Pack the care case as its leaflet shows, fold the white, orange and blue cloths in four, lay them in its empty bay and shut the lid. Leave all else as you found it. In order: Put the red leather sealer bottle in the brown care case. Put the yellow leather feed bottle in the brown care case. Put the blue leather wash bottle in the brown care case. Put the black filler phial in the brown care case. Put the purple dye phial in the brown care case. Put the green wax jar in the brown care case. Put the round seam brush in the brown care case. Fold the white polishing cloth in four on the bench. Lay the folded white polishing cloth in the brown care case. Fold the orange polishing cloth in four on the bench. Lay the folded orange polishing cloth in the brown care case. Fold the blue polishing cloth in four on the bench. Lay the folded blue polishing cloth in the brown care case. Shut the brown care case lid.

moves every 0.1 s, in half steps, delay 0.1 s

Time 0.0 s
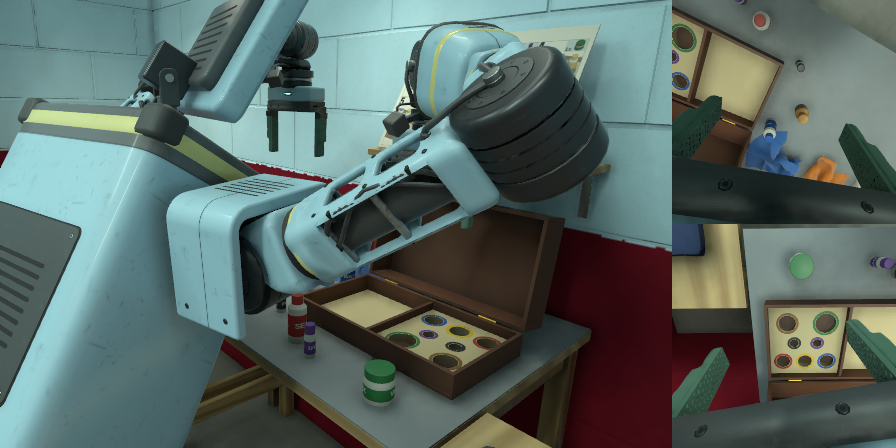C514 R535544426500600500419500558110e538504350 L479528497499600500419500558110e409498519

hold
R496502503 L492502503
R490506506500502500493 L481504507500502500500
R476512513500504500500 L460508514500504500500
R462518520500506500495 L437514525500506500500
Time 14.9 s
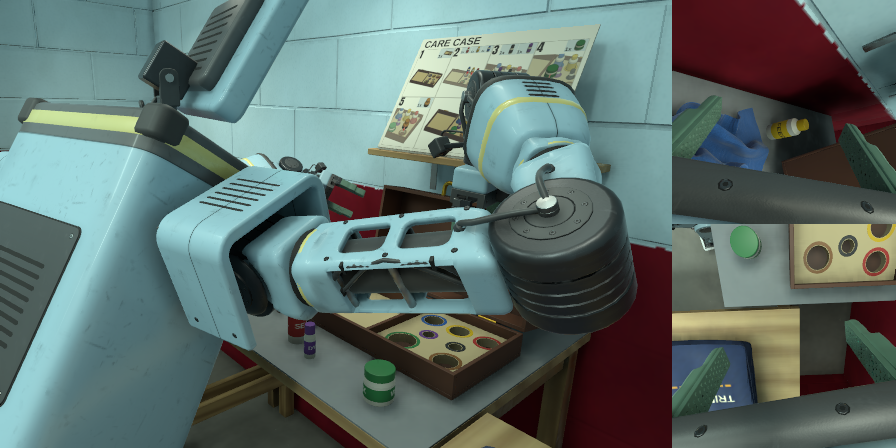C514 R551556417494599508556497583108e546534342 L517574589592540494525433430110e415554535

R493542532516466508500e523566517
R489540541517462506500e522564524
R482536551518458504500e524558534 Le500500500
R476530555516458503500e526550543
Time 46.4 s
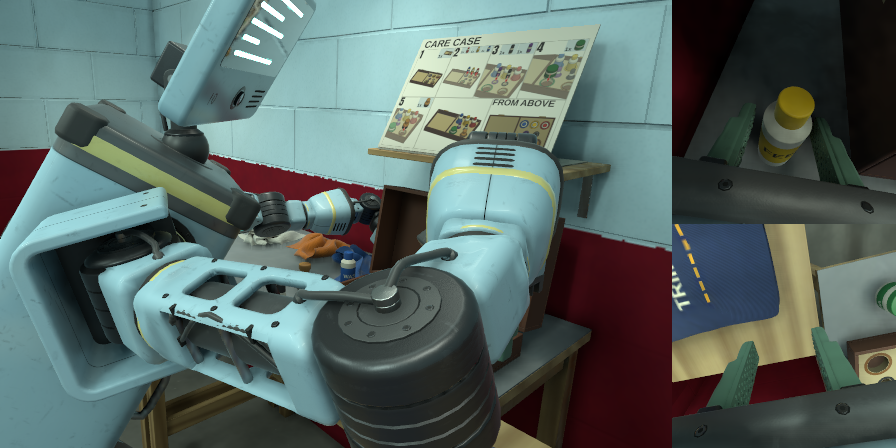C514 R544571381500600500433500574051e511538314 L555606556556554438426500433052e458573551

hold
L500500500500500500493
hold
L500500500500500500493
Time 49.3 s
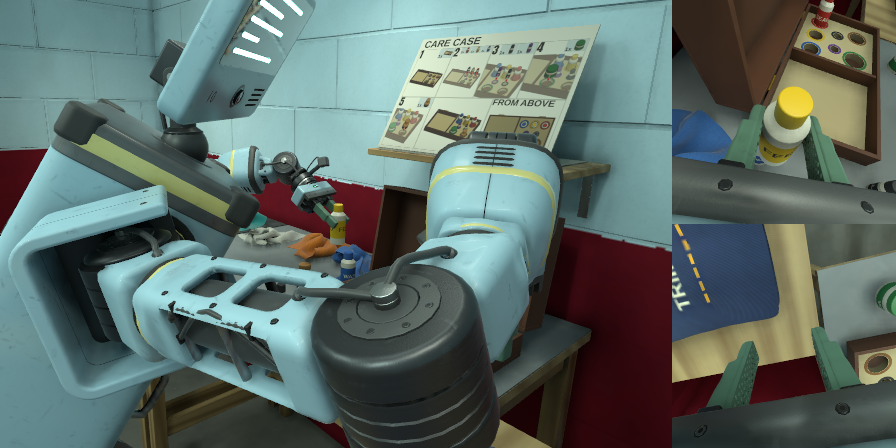C514 R544571381500600500433500574051e511538314 L503576538567555449440500420035e389551570

L527508433498488499500
L545510433498486499500
L553510430500486500500
L553508430500486500500e579556498
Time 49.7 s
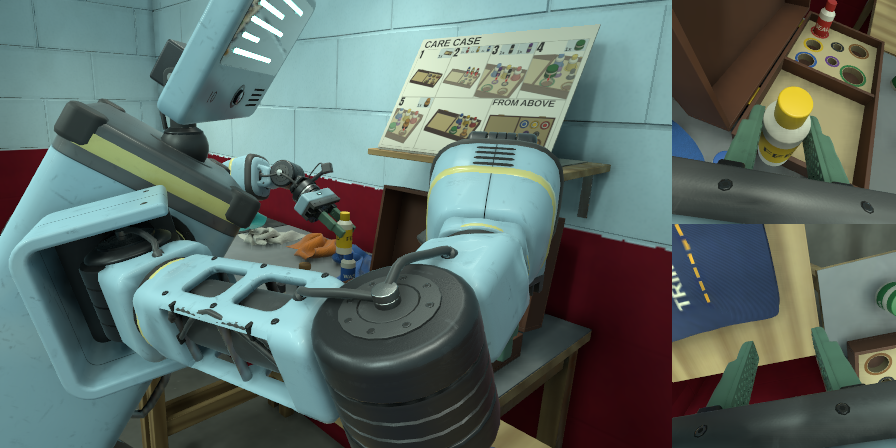C514 R544571381500600500433500574051e511538314 L511578523571555456447500415035e400561571

L551508429498486499500e584550491
L551510431498486499500e587552484
L551510431500484500500e593552478
L552508432500484500500e596548470
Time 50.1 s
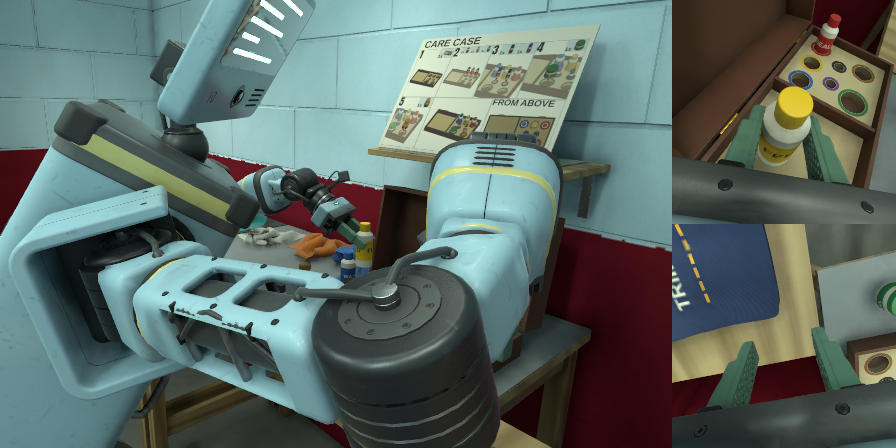C514 R544571381500600500433500574051e511538314 L522580508575555463456500410035e418572568

L553510430500486500500
L552512432500486500500
L557510436500486500500
L562510443501488498500
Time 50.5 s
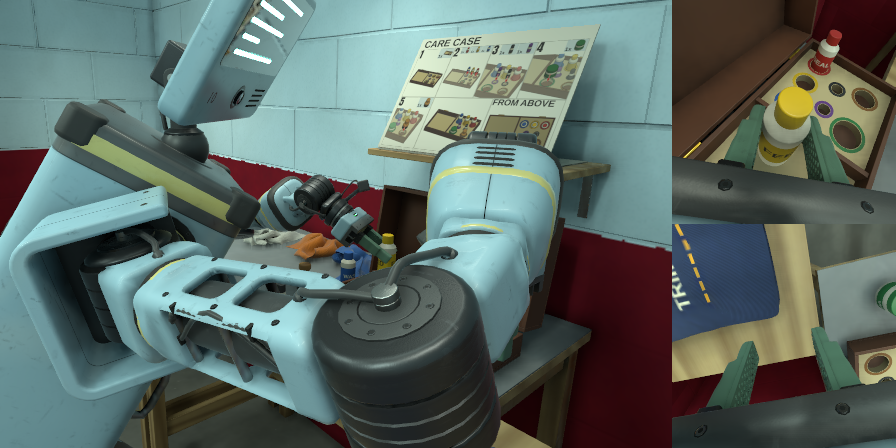C514 R544571381500600500433500574051e511538314 L534583493579555471466499406035e439582558

L567510448501492498500
L570512451500492500500
L572510450500492500500e570506442
L572512452500492500500e563502442
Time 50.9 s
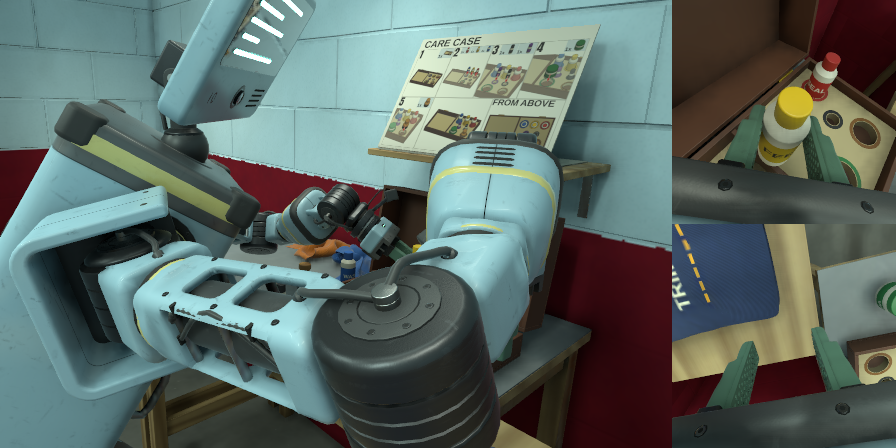C514 R544571381500600500433500574051e511538314 L550585482580555477472500404035e456585546

L572512452500492500500e560502440
L569514453500494500500
L556524462501494498500
L538540476
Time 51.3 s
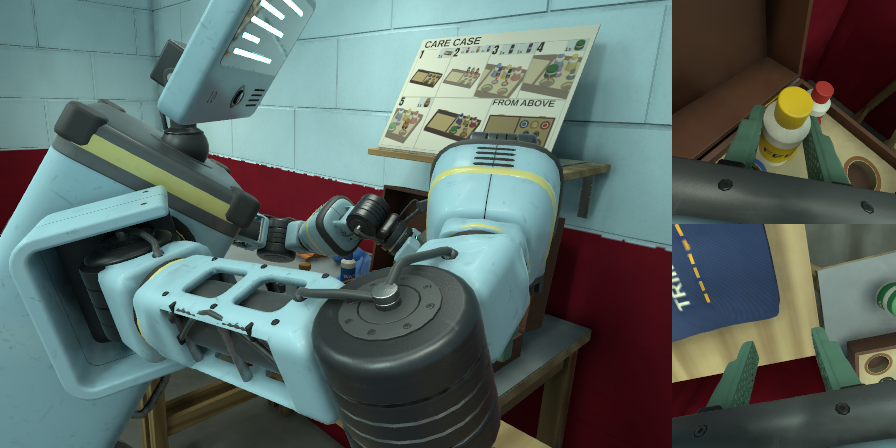C514 R544571381500600500433500574051e511538314 L564589472582555481477500403035e467586533

L519544489498498499500
L505534498
L500520500
hold
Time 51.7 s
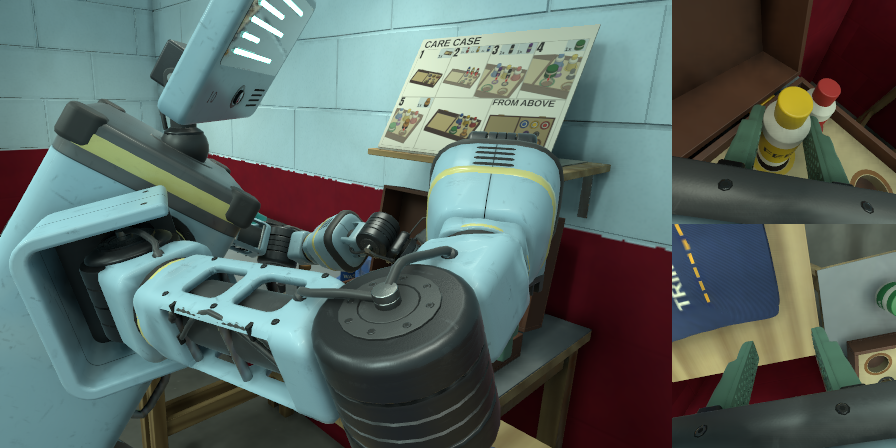C514 R544571381500600500433500574051e511538314 L567596471582554481478500402035e467589530

hold
hold
Le504488506
L500498500e507470517
Le510456525
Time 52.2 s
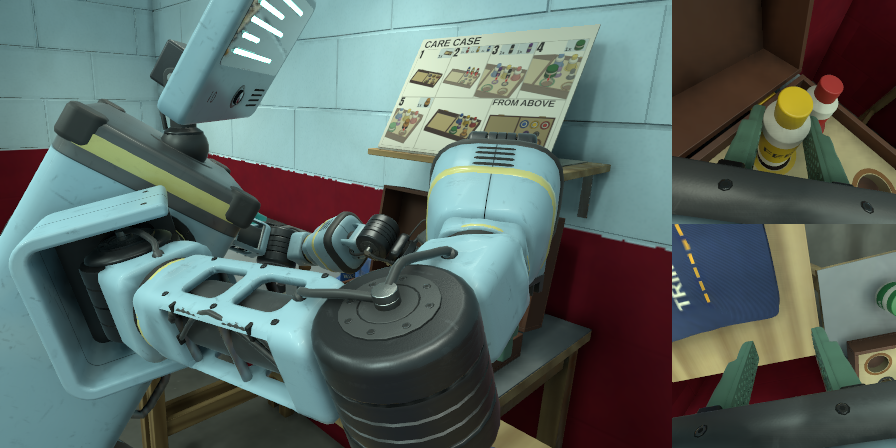C514 R544571381500600500433500574051e511538314 L567596471582554481478500402035e467587532

Le512448526
Le511446523
L500498500e511446519
Le510450516
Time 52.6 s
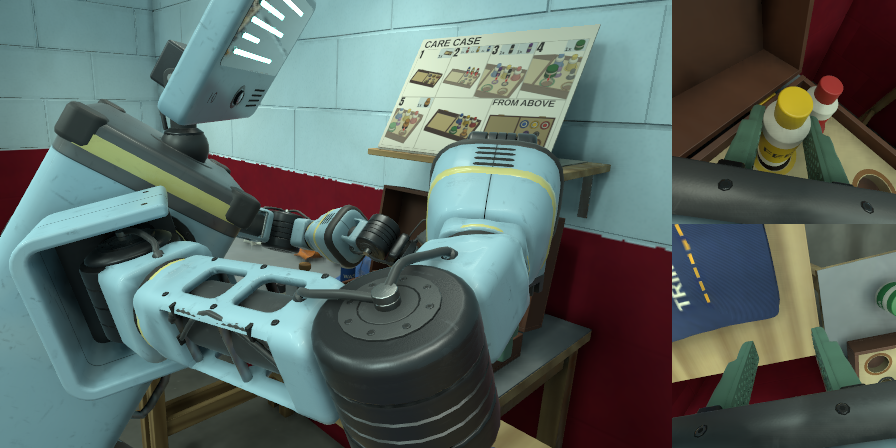C514 R544571381500600500433500574051e511538314 L567596471582554481478500402035e469576537

hold
hold
hold
hold
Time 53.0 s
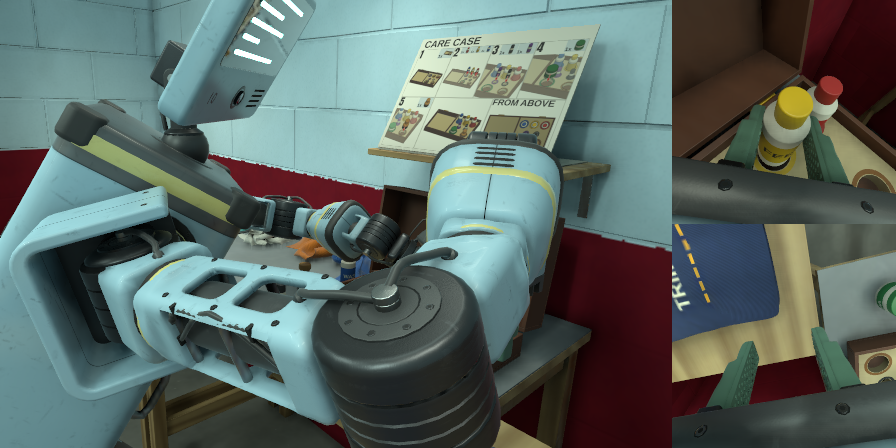C514 R544571381500600500433500574051e511538314 L567596471582554481478500402035e470572539

L498502499
L498504499
L498506499
L498508499
L498512499
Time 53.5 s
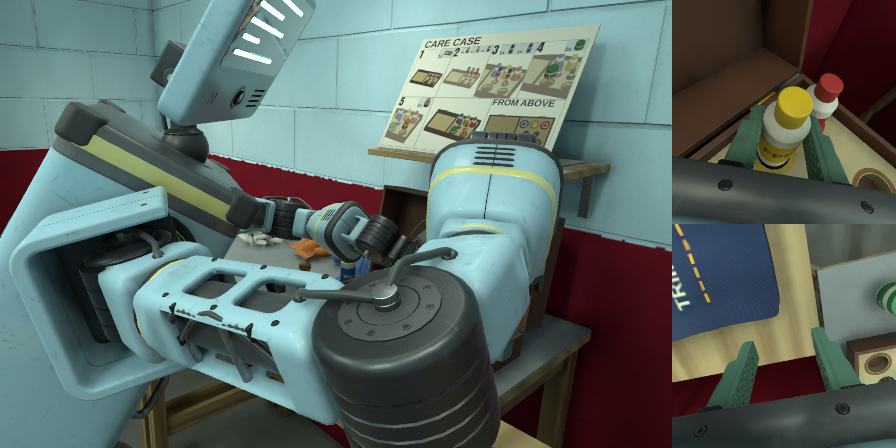C514 R544571381500600500433500574051e511538314 L566597471582554481478500402035e470573538

L500512500e500500500
L500510500
hold
hold
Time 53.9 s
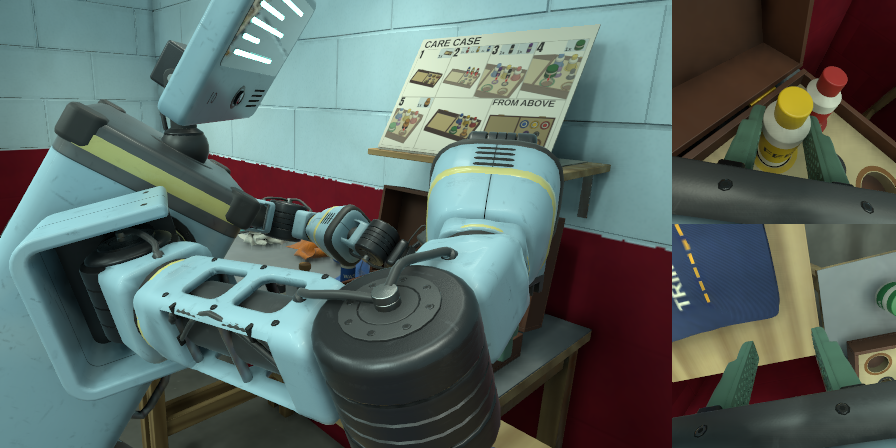C514 R544571381500600500433500574051e511538314 L566599471582554481478500402035e470573538

L500500500
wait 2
L500502500
L500506500
L500512500
L500516500
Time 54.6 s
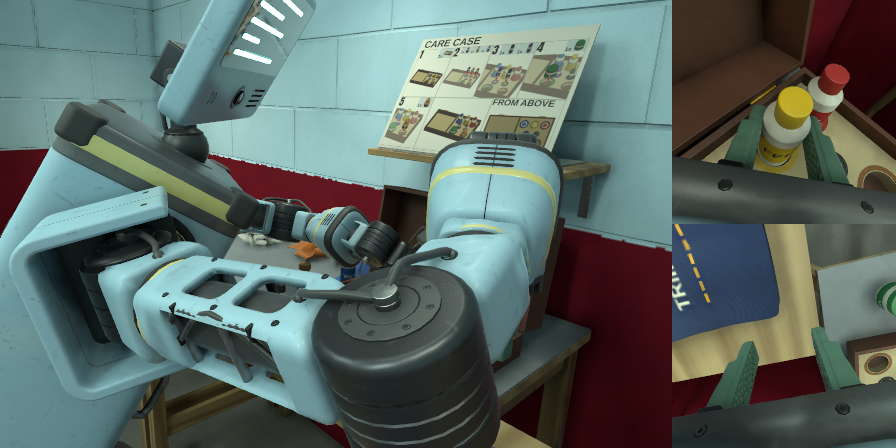C514 R544571381500600500433500574051e511538314 L566600471582554481478500402035e469574538

L498518499
L498518499
L500512500
L500506500
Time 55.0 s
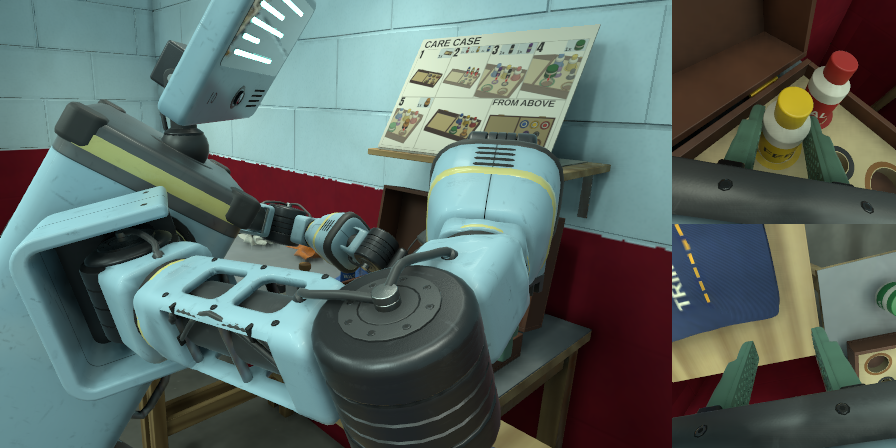C514 R544571381500600500433500574051e511538314 L566604471582554481478500402035e469576538

L500508500
hold
hold
L500508500502500501514
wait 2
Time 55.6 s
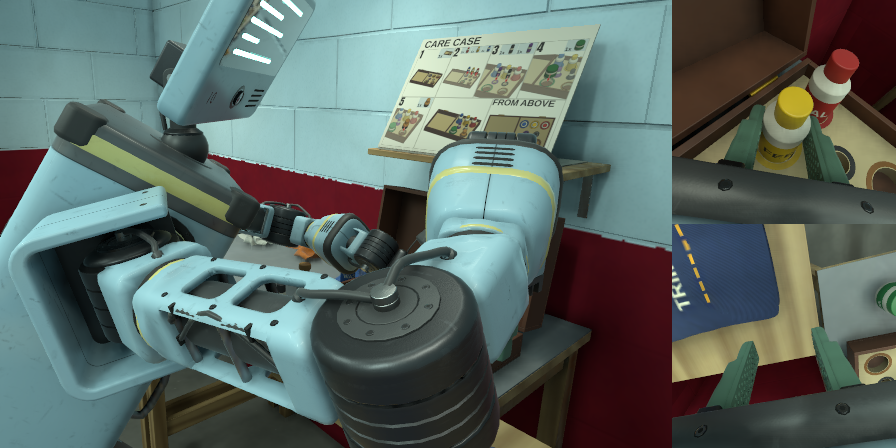C514 R544571381500600500433500574051e511538314 L566605471582554482478501402045e469577538

hold
hold
hold
L492494503
L478486505
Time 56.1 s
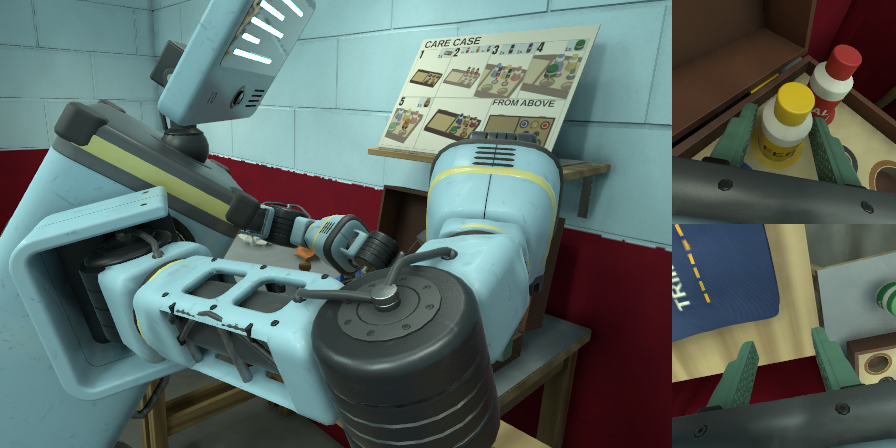C514 R544571381500600500433500574051e511538314 L566605471582554482478501402049e469577538

L457470511
L439460515e471480542
L433456524e463476549
L435458533499502502500e458474551
